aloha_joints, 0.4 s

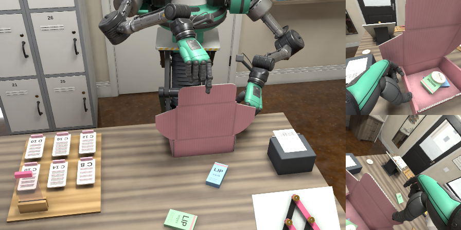R joints 84 13 -56 75 49 -75 20, 629 28 311, 18 1 -98, 85 50 16, 53, tips 15 1 125, 15 94 126, 6 43 74, -10 40 66, -21 39 60. L joints 17 47 -22 115 45 -55 57, 509 161 99, 10 -57 -82, -99 -16 -1, 32, tips 15 -14 124, 15 -79 126, 6 -43 75, -10 -40 66, -21 -39 60. Torso joints 309. Base. Camera 1628 -25 937, -80 -2 -60, -3 100 0
[0.304, 0.823, -0.380, 2.015, 0.782, -0.959, 0.991, 0.33, 0.015, -0.014, 0.124, 0.015, -0.079, 0.126, 0.006, -0.043, 0.075, -0.010, -0.040, 0.066, -0.021, -0.039, 0.060, 1.459, 0.231, -0.982, 1.309, 0.862, -1.313, 0.353, 0.55, 0.015, 0.001, 0.125, 0.015, 0.094, 0.126, 0.006, 0.043, 0.074, -0.010, 0.040, 0.066, -0.021, 0.039, 0.060, 0.309, 0.000, 0.000, 0.000]

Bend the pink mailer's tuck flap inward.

[0.298, 0.799, -0.401, 1.991, 0.755, -0.937, 0.985, 0.33, 0.015, -0.015, 0.124, 0.015, -0.079, 0.126, 0.006, -0.043, 0.075, -0.010, -0.040, 0.067, -0.021, -0.039, 0.060, 1.350, 0.280, -1.021, 1.384, 0.795, -1.231, 0.402, 0.49, 0.015, 0.005, 0.125, 0.015, 0.090, 0.126, 0.006, 0.044, 0.073, -0.010, 0.040, 0.066, -0.021, 0.039, 0.060, 0.309, 0.000, 0.000, 0.000]
